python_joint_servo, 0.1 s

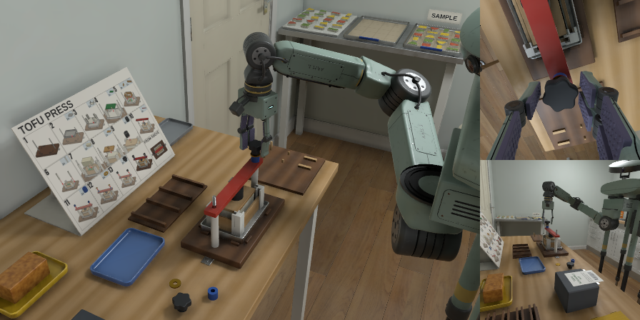R joints 75 108 -71 101 -68 105 -40, 657 -160 180, 0 0 -100, 95 -31 0, 47. Torso joints 600. Base. Camera 235 795 802, 37 -76 -54, -89 -45 1
arm.servo_j([1.301, 1.890, -1.231, 1.757, -1.180, 1.828, -0.695])
arm.gripper.move(0.047)
torso.move(0.600)
base.move(0.000, 0.000, 0.000)

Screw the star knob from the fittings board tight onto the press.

arm.servo_j([1.296, 1.876, -1.222, 1.760, -1.192, 1.840, -1.195])
torso.move(0.601)
